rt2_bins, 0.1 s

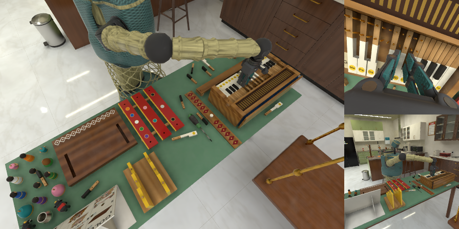R 877 -20 131, 0 -1 -100, -37 -93 1, 19. Base. Camera 873 -785 890, -27 41 -87, 85 53 -1

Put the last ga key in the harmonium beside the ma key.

0 128 128 134 128 128 126 212 128 128 128
